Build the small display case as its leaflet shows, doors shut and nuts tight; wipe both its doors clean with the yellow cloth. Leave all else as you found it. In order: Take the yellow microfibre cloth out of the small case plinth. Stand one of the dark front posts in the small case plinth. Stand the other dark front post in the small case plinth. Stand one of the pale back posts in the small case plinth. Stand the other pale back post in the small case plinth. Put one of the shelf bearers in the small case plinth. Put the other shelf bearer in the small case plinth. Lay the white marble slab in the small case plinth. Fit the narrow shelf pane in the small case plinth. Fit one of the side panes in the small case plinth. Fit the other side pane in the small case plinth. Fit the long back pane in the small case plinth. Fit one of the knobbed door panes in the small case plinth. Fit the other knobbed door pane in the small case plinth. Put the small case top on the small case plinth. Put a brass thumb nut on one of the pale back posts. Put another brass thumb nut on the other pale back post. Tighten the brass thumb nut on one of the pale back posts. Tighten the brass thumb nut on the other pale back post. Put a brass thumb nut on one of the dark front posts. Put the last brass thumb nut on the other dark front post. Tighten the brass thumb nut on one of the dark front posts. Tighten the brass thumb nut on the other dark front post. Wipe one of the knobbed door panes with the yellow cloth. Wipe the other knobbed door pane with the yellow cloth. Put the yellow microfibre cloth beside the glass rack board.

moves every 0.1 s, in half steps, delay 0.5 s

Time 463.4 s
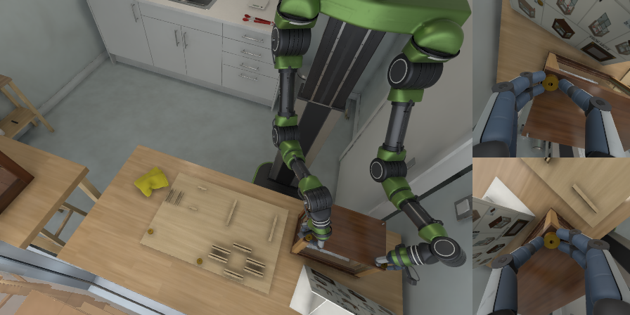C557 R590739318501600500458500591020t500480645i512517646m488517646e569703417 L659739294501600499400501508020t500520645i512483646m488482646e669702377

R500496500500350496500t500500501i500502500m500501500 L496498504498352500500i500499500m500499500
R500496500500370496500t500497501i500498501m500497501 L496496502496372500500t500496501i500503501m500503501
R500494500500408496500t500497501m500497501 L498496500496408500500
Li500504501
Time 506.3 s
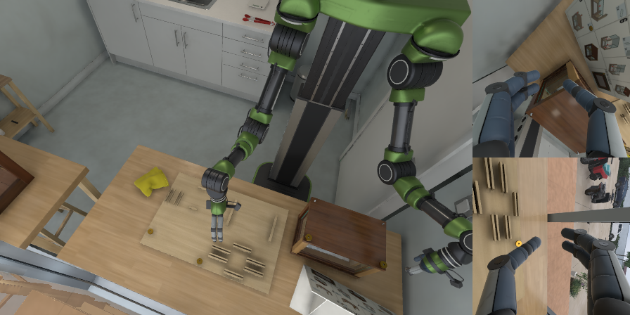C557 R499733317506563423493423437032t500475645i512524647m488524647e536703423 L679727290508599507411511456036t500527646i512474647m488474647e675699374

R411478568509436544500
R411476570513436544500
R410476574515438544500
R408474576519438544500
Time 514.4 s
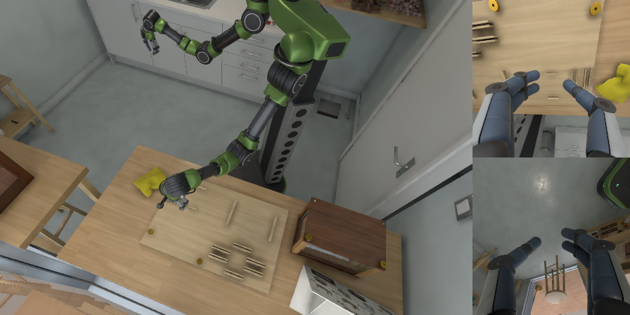C557 R382743611500600500578500438032t500475645i512524647m488524647e473715574 L454754356510599497414511550036t500527646i512474647m488474647e522724406

R502552500e496552500 L502552500e498554500
R502554500e496552500 L502554500e498554500
R502552500e496552500 L502552502e498554500
R502548500e496552500 L502548502e496552498
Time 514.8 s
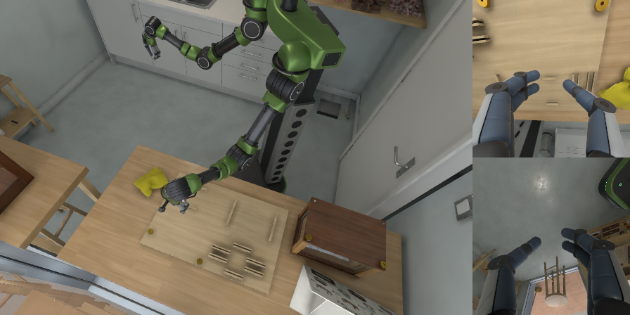C557 R382752611500600500578500438032t500475645i512524647m488524647e473724574 L454763356510599497414511550036t500527646i512474647m488474647e522733406

R502540500e494548502 L502540500e494550496
R502528500e494536500 L502528500e494536496
hold
hold
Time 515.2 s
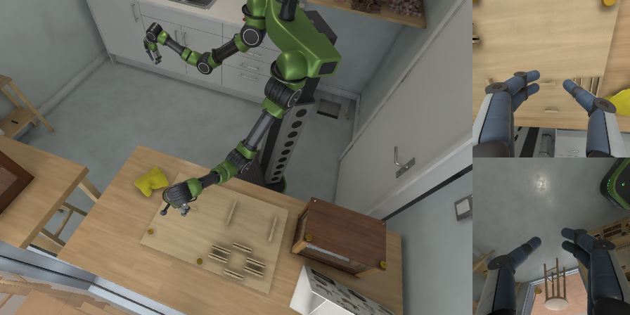C557 R382761611500600500578500438032t500475645i512524647m488524647e473733574 L454772356510599497414511550036t500527646i512474647m488474647e522742406

hold
L504500496
L511502474502498500500
L521500444506494502500
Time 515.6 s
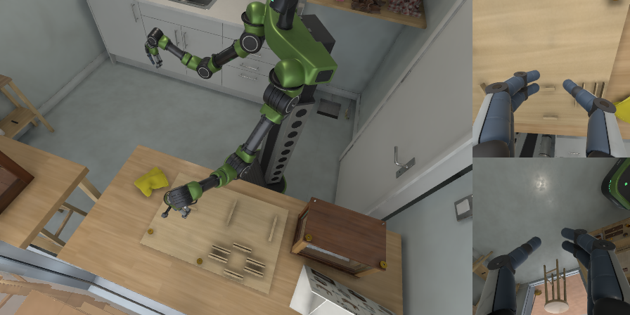C557 R382767611500600500578500438032t500475645i512524647m488524647e472742574 L454779356510599497414511550036t500527646i512474647m488474647e521751406

L536500405510490504500
L551498375512488504500
L565494355510488506500
L575490346506488510500
L583486344502488512500
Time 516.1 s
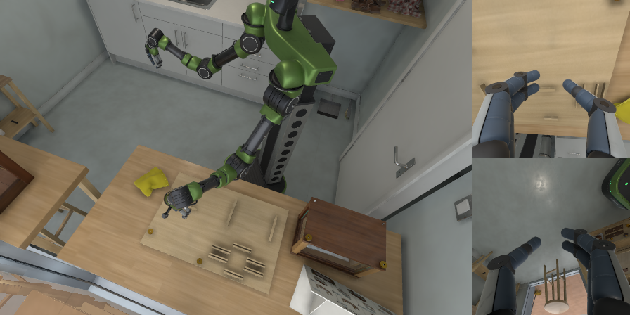C557 R382768611500600500578500438032t500475645i512524647m488524647e472743574 L454779355510599497414511550036t500527646i512474647m488474647e521751405

L587486348498488512500
L579498366494490510500
L566514389490490508500
L541532431
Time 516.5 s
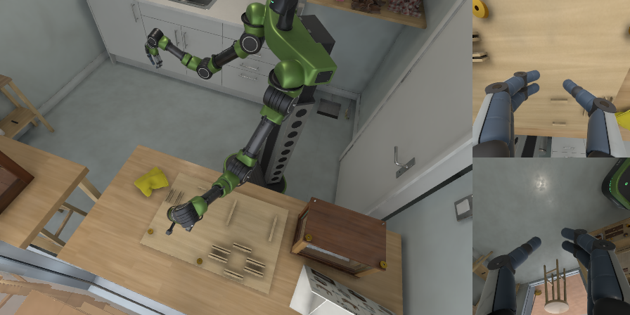C557 R382768611500600500578500438032t500475645i512524647m488524647e472743574 L461779338508600503411506545036t500527646i512474647m488474647e523745394

L521542466
L508534490
hold
hold
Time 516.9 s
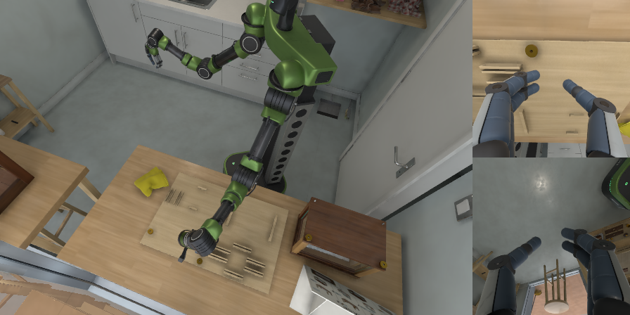C557 R382768611500600500578500438032t500475645i512524647m488524647e472743574 L474777313502600504408500540036t500527646i512474647m488474647e529735380

hold
hold
hold
hold
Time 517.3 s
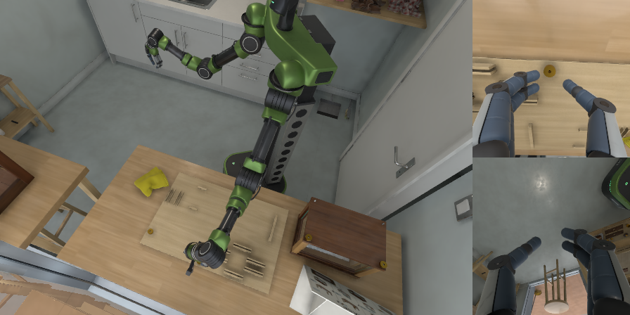C557 R382768611500600500578500438032t500475645i512524647m488524647e472743574 L479783304500600501407499537036t500527646i512474647m488474647e531732376

L500498502
hold
L500498502
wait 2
L500504502
L502514502498500500500
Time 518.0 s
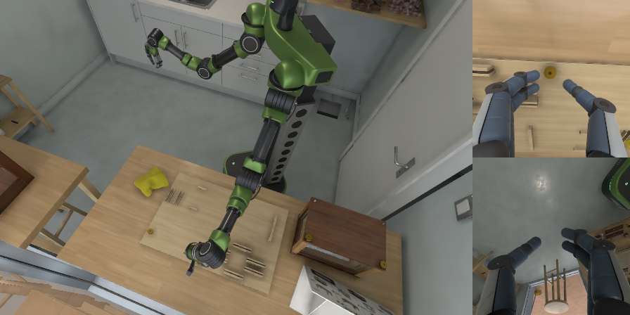C557 R382768611500600500578500438032t500475645i512524647m488524647e472743574 L479784304500600501407500537036t500527646i512474647m488474647e531733376

L502524502
L502534504
L502538504
L502540502
L502534502
L502528502
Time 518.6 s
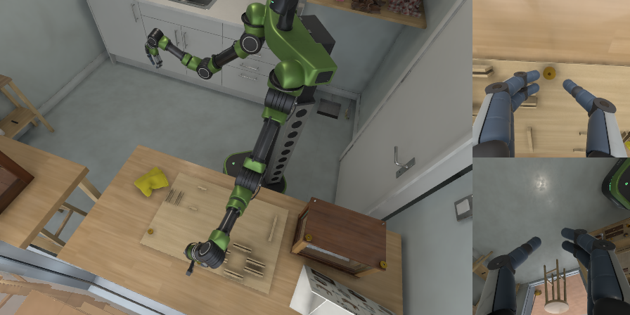C557 R382768611500600500578500438032t500475645i512524647m488524647e472743574 L479786304500600500407500537036t500527646i512474647m488474647e531733376

L502516502
hold
hold
Lt500495500i500504500m500504500
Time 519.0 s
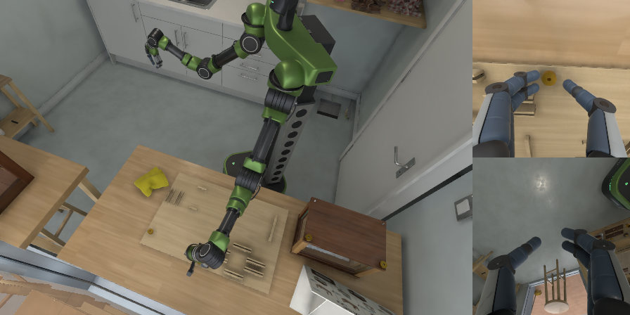C557 R382768611500600500578500438032t500475645i512524647m488524647e472743574 L479792304500600500407500537036t500527646i512474647m488474647e531733377

Lt500494500i500505500m500505500
Lt500494500i500505500m500505500
Lt500494500i500505500m500505500
Lt500495500i500505500m500505500
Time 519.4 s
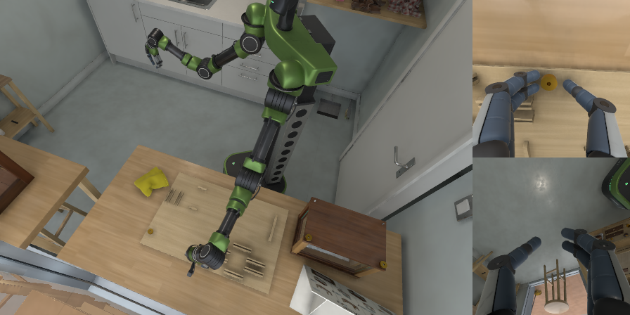C557 R382768611500600500578500438032t500475645i512524647m488524647e472743574 L479795304500600500407500537036t500527646i512474647m488474647e531733377

Lt500498499i500501500m500501500
Lt500494498i500505499m500505499
Lt500488495i500508497m500508497
Lt500487495i500511496m500511496
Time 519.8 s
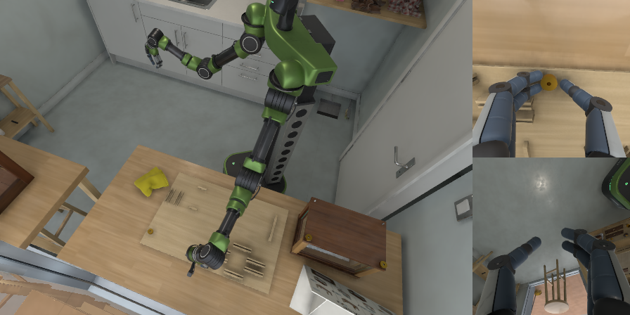C557 R382768611500600500578500438032t500475645i512524647m488524647e472743574 L479795305500600500407500537025t500521646i512479647m488479647e531733377

Li500509497
Li500509497
hold
hold
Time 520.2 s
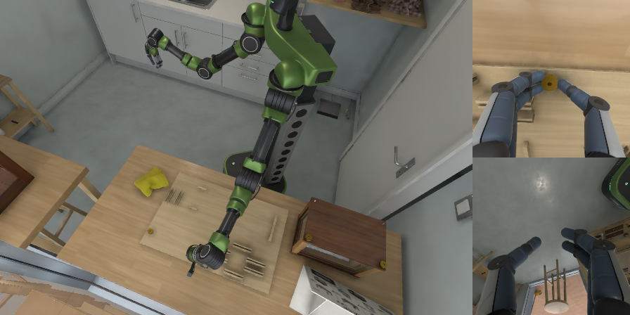C557 R382768611500600500578500438032t500475645i512524647m488524647e472743574 L479795304500600500407500537018t500517645i512482647m488482647e531733377

R510512492498500496500t500498500i500502500m500502500 L502484502
R520526482496500494500 L502468502
R531536475496498490500t500498500 L502448502
R535536473496498490500 L502438508500502500500
R526524481496500492500 L493448532502506496500
L485468564502510490500
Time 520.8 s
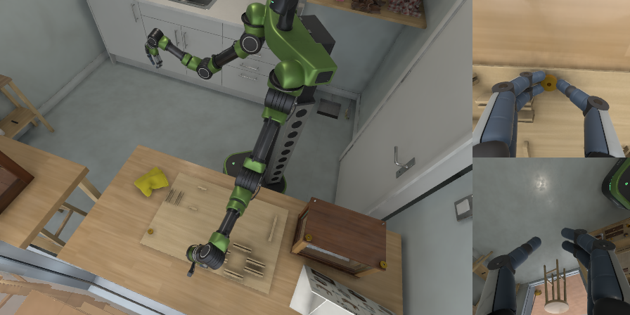C557 R382768611500600500578500438032t500475645i512524647m488524647e472743574 L479795305500600500407500537016t500516644i512482646m488482646e531733377

L476490604500516482500
L471502633496520478500
R502500502 L471508659493522474500
L474508676487522474500
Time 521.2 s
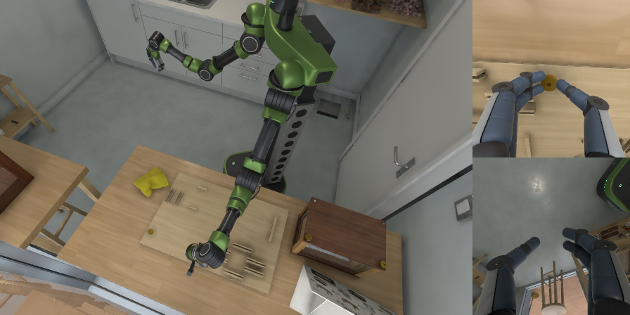C557 R385772607505600498578495438036t500473645i512526647m488526647e474745573 L479789305500600500407500537016t500516644i512482646m488482646e531734377

L478504686480524478500
L486500690476524482500
L494496692474526485500
L502496692472526489500
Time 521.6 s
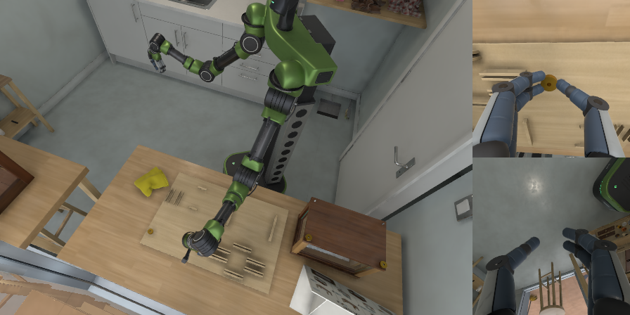C557 R387774606507600497578493438036t500473645i512526647m488526647e475746572 L475785318507600499411507544016t500516644i512482646m488482646e529741385

L512498690474528495500
L522498689476532499500
L534500687480536502500t500490497i500510497
L544502683482540502500
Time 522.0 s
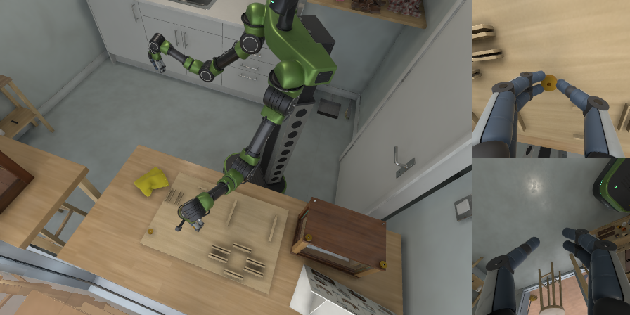C557 R387774606507600497578493438036t500473645i512526647m488526647e475746572 L471786346519597488419523554016t500516644i512482646m488482646e528755406

L558506679486544502500
L570512674490546502500
L589520662496548502500t500490496i500508497m500509497
L605530648500550502500t500491497i500507498m500508498
